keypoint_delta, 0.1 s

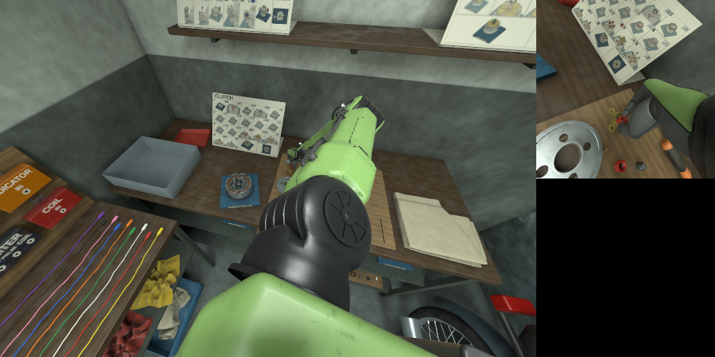R 122 693 623, 4 100 1, -28 1 96, 5, tips 15 32 124, 16 60 125, 7 44 66, -10 42 59. Base. Head -66 52. Camera 762, 0 79 61, 100 0 0

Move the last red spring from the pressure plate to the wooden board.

R542502514495500501497501491t501506498i501495498m500500500r500499501 B500500500
